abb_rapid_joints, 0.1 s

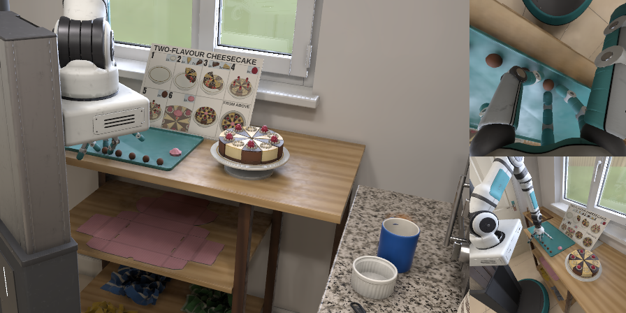R joints -59 43 126 0 11 -39, 259 335 22, 0 0 -100, -14 99 0, 31, tips 0 -23 146, 113 -37 129, 14 19 147, -14 19 147, -113 -37 129. Torso joints 849. Base. Camera -438 -1146 727, 58 71 -41, 79 -61 6
MoveAbsJ [-59.3,43.4,125.6,-0.4,10.7,-38.5], vmax, fine, tool0;
g_MoveTo 30.7;
Set_thumb [0.0,-23.3,146.4];
Set_index [112.9,-36.8,129.1];
Set_middle [13.6,19.1,146.8];
Set_ring [-13.7,18.9,146.8];
Set_little [-112.9,-36.6,129.2];
Set_torso [849.1];
Set_base [0.0,0.0,0.0];

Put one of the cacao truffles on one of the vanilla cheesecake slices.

g_MoveTo 12.7;
Set_thumb [0.0,-13.3,146.4];
Set_index [113.3,-36.3,128.6];
Set_middle [7.6,10.1,146.8];
Set_ring [-7.7,9.9,146.9];
Set_little [-112.0,-36.1,129.0];
Set_base [-0.3,0.0,0.0];
